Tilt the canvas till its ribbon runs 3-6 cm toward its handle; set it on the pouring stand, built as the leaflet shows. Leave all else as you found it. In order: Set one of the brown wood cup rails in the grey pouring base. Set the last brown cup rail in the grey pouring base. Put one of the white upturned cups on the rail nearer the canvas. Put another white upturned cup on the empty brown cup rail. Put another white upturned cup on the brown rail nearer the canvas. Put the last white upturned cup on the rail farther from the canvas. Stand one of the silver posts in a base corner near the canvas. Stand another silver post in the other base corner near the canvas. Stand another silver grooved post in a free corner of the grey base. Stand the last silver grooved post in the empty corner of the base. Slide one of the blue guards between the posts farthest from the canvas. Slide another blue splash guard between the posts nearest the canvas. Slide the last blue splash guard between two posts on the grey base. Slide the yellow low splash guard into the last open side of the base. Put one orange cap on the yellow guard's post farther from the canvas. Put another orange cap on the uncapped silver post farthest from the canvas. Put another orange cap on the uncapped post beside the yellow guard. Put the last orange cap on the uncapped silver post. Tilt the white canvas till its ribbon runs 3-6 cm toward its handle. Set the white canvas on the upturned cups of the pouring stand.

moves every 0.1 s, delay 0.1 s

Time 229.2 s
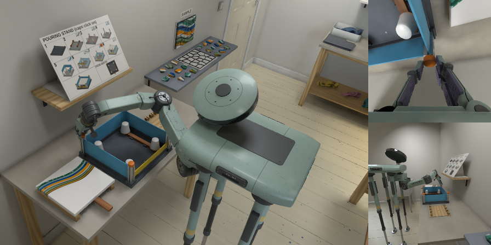C539 R398779554468587537426501433028e494739579

R500517500
hold
hold
R499513500
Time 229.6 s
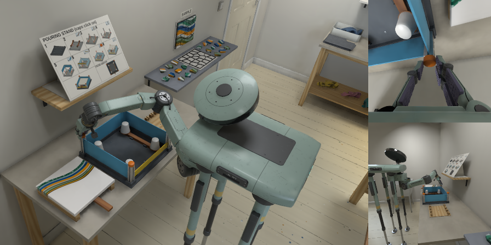C539 R399779554466586538426500433028e494739579

R499508500
R499504500
R500499500
R500497500
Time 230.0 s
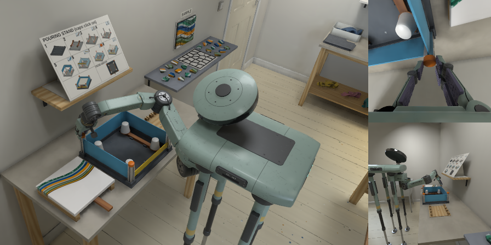C539 R398779554467587537426501433028e494739579

R500495500
hold
hold
hold
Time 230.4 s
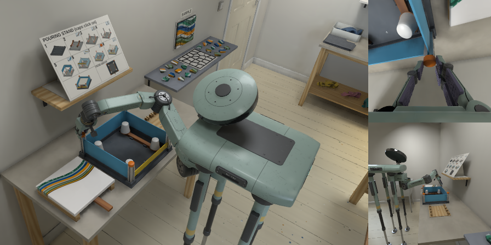C539 R398778554468587537426501433028e494738579

R500502500
R500504500
hold
R500501500500500500518
hold
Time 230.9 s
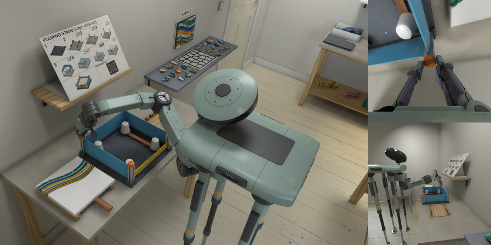C539 R398779554468587537426501433028e494739579

hold
hold
hold
hold
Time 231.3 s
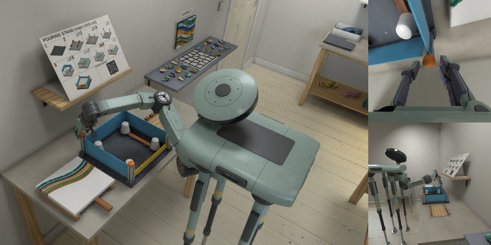C539 R398779554468587537426501433046e494739579

hold
R500495500
R500489500
R500482500
R500480500
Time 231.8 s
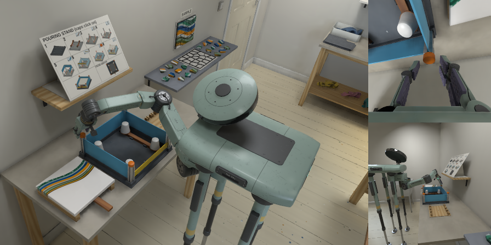C539 R398776554468587537426501433047e494738579

R500482500
R500488500
R500494500
R500498500
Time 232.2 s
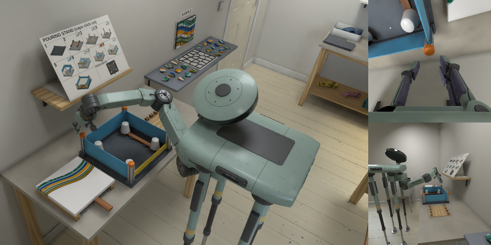C539 R398769554468587537426501433046e494734577

hold
hold
R501495496499499500500
R503490491499497499500
R507489480498493498500
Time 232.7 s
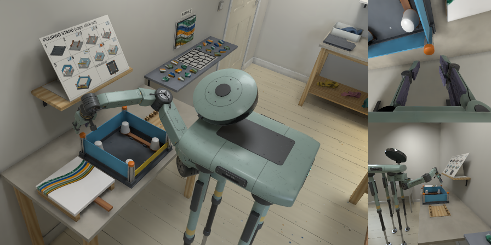C539 R399768553468588536426501433046e494733577

R510492468496488498500e500503501
R512495460495485498500
R514498455494483498500
R515498452494481498500
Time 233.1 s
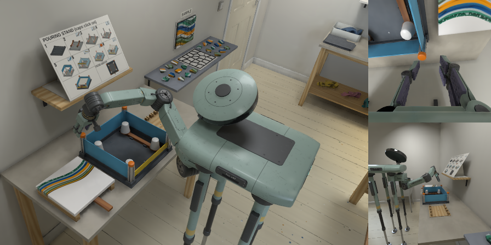C539 R403764541465590526438499422046e494734577

R516498451494481499500
R515498451494481500500
R515497451494481501500
R515496451495481502500
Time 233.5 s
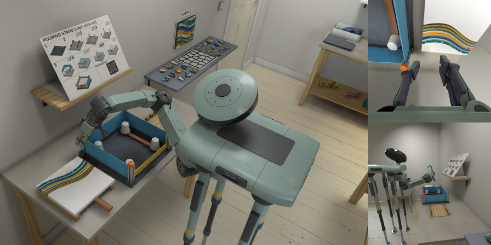C539 R410763520462592509462493408046e492736577

R515496452495481502500
R515496451495481503500
R515496452495482504500
R515496452495482505500e484511494
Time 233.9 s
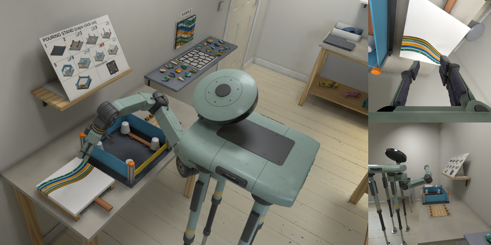C539 R417761499458590491490485402046e488739576

R515495452495482505500
R515495452496482506500
R515495453496483507500
R514495453496483508500
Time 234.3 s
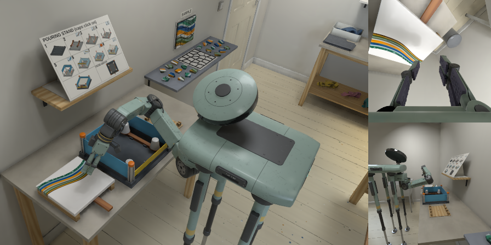C539 R425759478456586473518479404046e481742572

R514495453496483509500
R515495452496484510500
R515495453496484510500
R515495453496484511500
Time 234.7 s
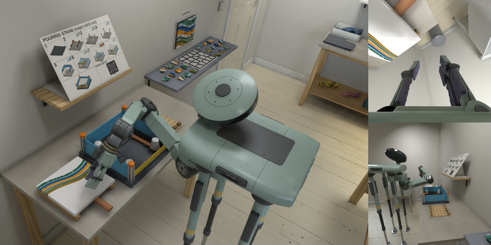C539 R432757457454578457544478413046e473743566

R515495453496485512500
R515494452496485513500e481501478
R515494452497486513500e480500476
R515495453497487513500
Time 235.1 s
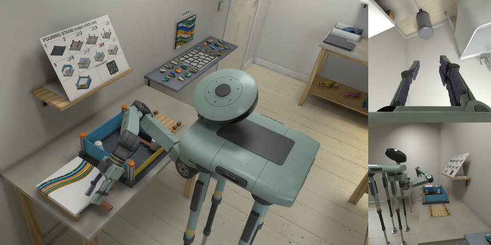C539 R440754434453565441568485429046e464743554

R515495456497488513500
R512495462497490512500
R509496469497492510500
R507497478498494508500
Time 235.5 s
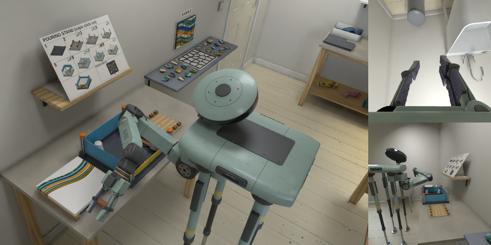C539 R446752418453556432580495440046e459741546

R505498487499496505500
R502499494499498502500
R500500498
hold
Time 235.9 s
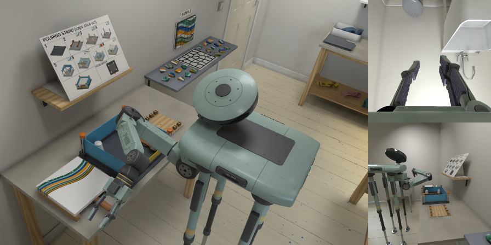C539 R448751411453550427584500446046e457740541

hold
R500500499
R503499495498499498500
R509496486495497495500
R517493475493494492500e492503486
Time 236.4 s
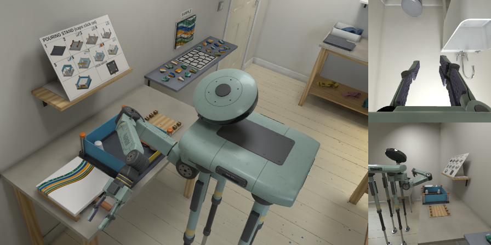C539 R449751410454550426584498446046e457740541

R525490465490491488500e490503480
R532487458487489484500e489504475
R540482452485488480500e487505470
R548476448483486476500e487506463
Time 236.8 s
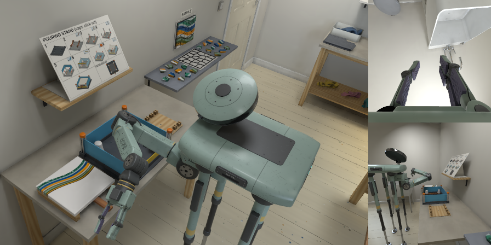C539 R459747396472545415588476458046e453742532

R554470448482484473500e488507460
R561464448482482468500e489507454
R564458451483481465500e491508450
R566452455483479462500e494510446
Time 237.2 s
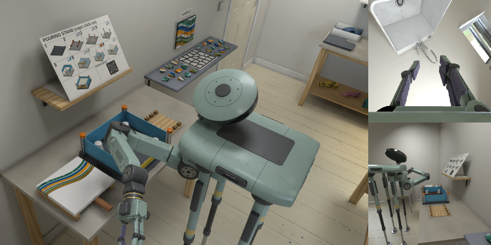C539 R483735374508527404575435488046e448744514

R564449462484479461500e498510444
R561445467486478459500e502510441
R556444473488477458500e507510440
R547447478490478458500e511510443
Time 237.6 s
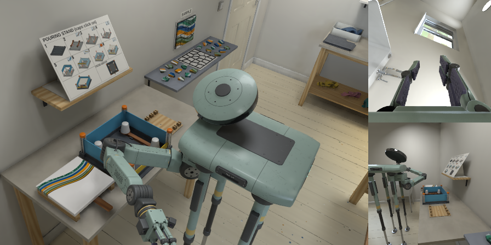C539 R512712357544491411523405521047e448747489

R540450481491478459500e515510444
R533455484492479461500e518509448
R527461487493479463500e521506452
R519467488495481466500e522507457
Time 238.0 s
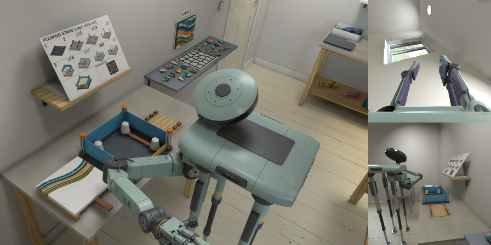C539 R530691349553451431457414528046e455750465

R515473489496483469500e524507459
R512480490496485472500e523507465
R508486492496487476500e521506471
R506491494497489480500e519504476
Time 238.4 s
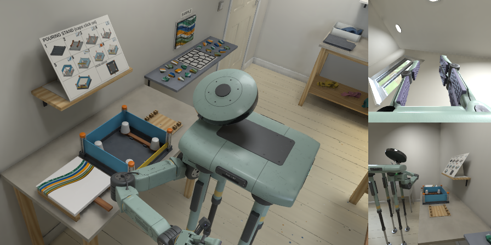C539 R538679344540425447418445515046e465753448

R505494494498491484500e516504481
R503496496499494489500e512504486
R502498498499497494500e507503492
hold
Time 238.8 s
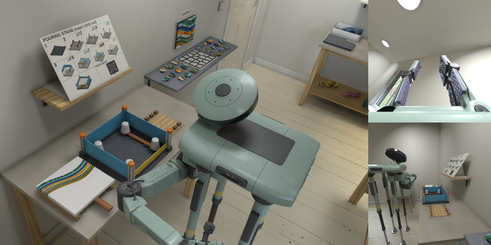C539 R540675342527416454406467503046e473754440

R500500500500500499500
hold
hold
B500499499
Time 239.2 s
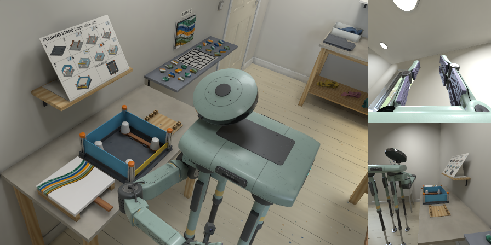C539 R540675342526415454405470503046e473755439

B500497493
B499494483
B498490473
B497486463
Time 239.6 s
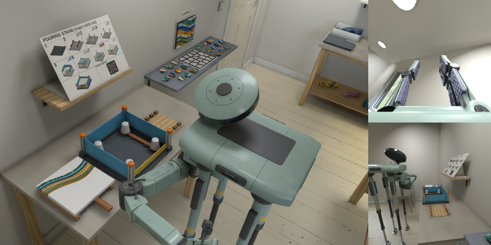C539 R537675344524415453405470506046e473755443

B496482455
B495480447
B494477439
B494475433
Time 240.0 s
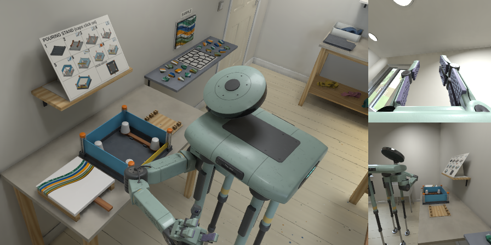C539 R524675358517415450407470520046e476755462

B494474431
B493473428
B493472425
B493471423
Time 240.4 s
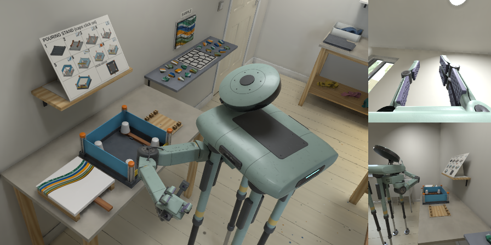C539 R510675381506415448413470540046e485755493

B493472425
B493473427
B493473428
B494475435
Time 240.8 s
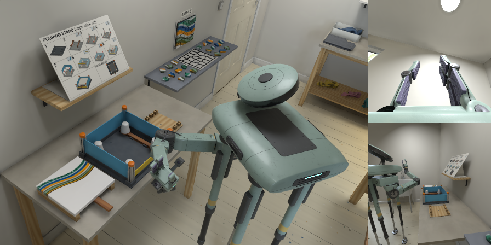C539 R500675409493415448425470559046e502755524

B495478441
B495480446
B496482453
B497486464
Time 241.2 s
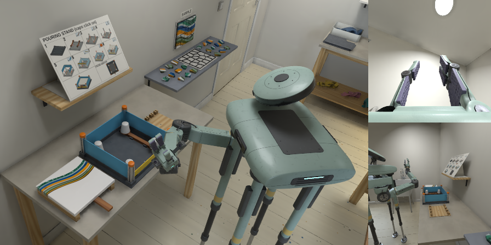C539 R498675431484415450437470571046e520755545

B498490472
B499494482
B500497492
hold
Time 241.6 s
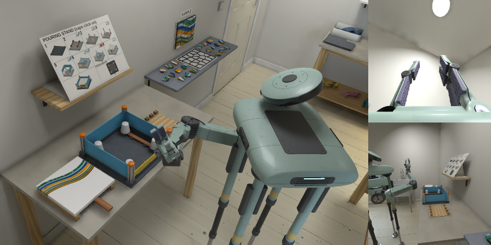C539 R498675440481415451442470576046e530755553

hold
hold
hold
R497501501499499498479
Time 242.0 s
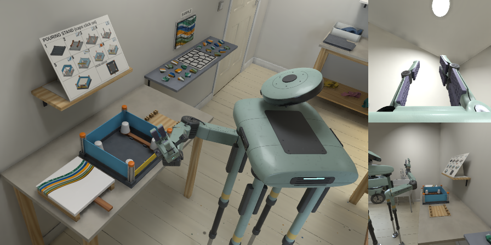C539 R498675440481415451442470576046e531755553

R493502502497498496500
R487504503494497494500
R482506505491496491500
R478508506489495489500
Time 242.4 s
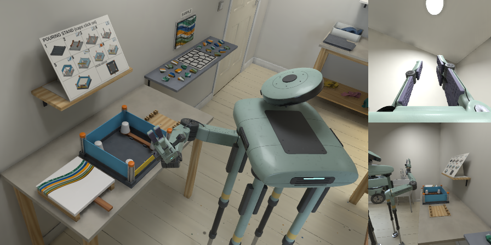C539 R493677441476414456437479575029e530757552

R476510507489495488500
R475514506489495488500
R474516506488496488500
R475518505487496487500
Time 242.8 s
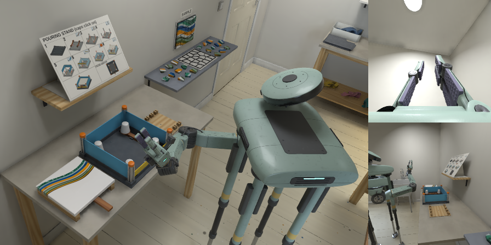C539 R483682444463413468430503571025e530765546

R475520506487496487500
R475523506488497488500
R476525505488497488500
R476528505487497488500
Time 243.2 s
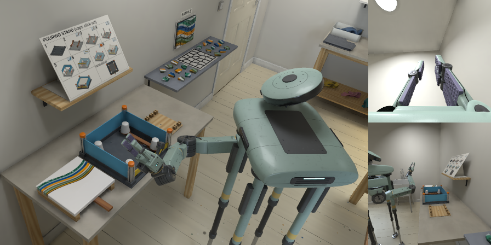C539 R472691446448417481429529564025e530773538

R476530505487498488500
R477532505487499487500
R479535505486499487500
R480538504486499488500
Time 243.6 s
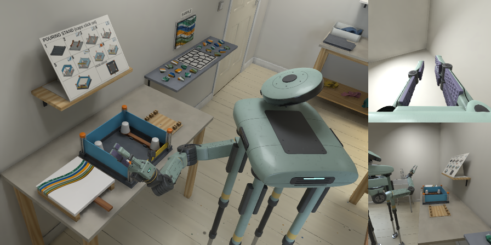C539 R461704448433426494436554554025e532781531

R482540504487500488500
R484542504487501488500
R485545504486502488500
R487547503487503488500
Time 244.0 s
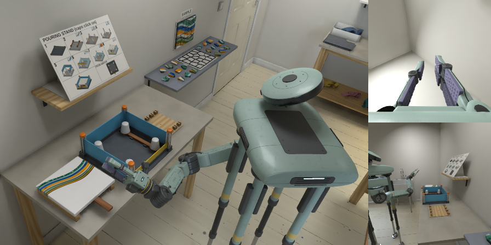C539 R453722450420440508448575541025e535789524

R490549503487503488500
R493551504487504488500
R496551503488504489500
R498554503488505489500
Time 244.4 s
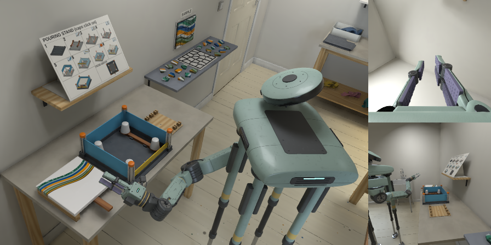C539 R449744451412458522464589527026e540796516

R501554504489506489500
R504551504490507490500
R506551504490507491500
R509548503491507491500
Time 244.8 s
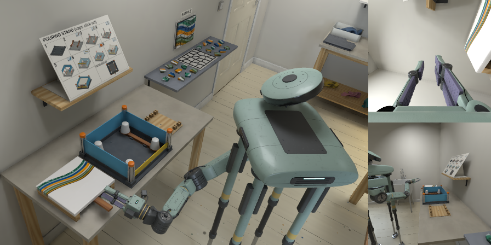C539 R450767453409477535481597515025e545802510

R510543504492507492500
R512540504493507493500
R512535504495507494500
R512533504496507494500e505502494
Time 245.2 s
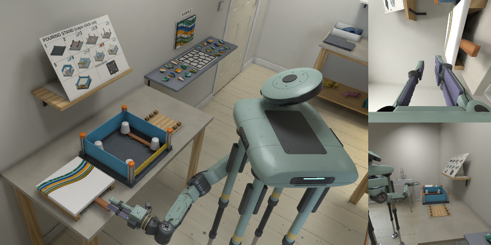C539 R455788455412493547494600505026e550808505

R511527503496506495500e502499496
R509520503497505497500e502500497
R507514501498503498500e501500498
R503507501
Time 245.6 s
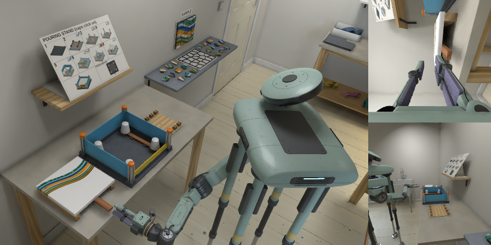C539 R459797456415499553499600501025e551808504

hold
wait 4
R500500499
hold
hold
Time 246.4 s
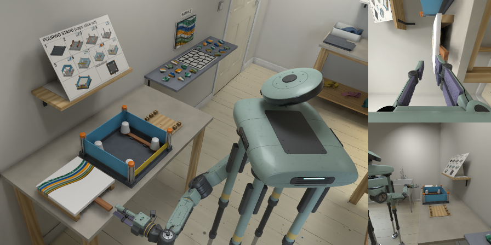C539 R460798456416500554500600500025e551808504

hold
R500507500
R499515500e500501500
R498521501e499500502
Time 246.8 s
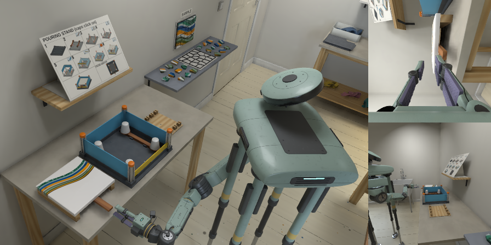C539 R460801456416500554500600500025e551808503

R496522503e498499502
R493520505
R490514507
R488507509
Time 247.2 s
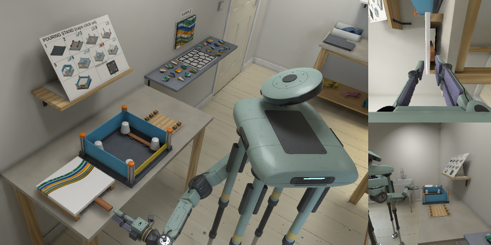C539 R457809457416499554499600500025e551808504

R486502510
R483500512
R481500513
R481500513
